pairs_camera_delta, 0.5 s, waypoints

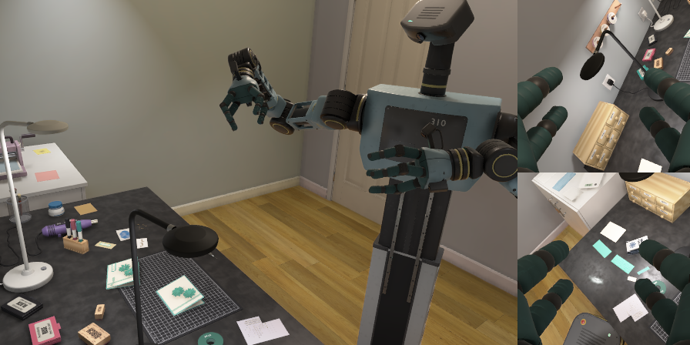R -35 -140 1048, 5 82 -58, -96 21 21, 54, tips 19 -35 131, 19 35 131, -19 35 131, -19 -35 131. L 229 2 795, -98 11 18, 21 38 90, 63, tips 19 39 131, 19 -40 131, -19 -40 131, -19 40 131. Camera 878, 4 -93 -36

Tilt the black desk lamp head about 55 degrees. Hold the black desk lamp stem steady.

R: position x=-72 y=+120 z=+5 rotation rx=+4.1 ry=+4.5 rz=+2.4 grip=-7 thumb thumb_x=+0 thumb_y=+2 thumb_z=+0 index index_x=+0 index_y=-2 index_z=+0 middle middle_x=+0 middle_y=-2 middle_z=+0 ring ring_x=+0 ring_y=+2 ring_z=+0 | L: position x=-73 y=+47 z=+3 rotation rx=-14.4 ry=-4.4 rz=+2.2 grip=-3 thumb thumb_x=+0 thumb_y=-1 thumb_z=+0 index index_x=+0 index_y=+1 index_z=+0 middle middle_x=+0 middle_y=+1 middle_z=+0 ring ring_x=+0 ring_y=-1 ring_z=+0
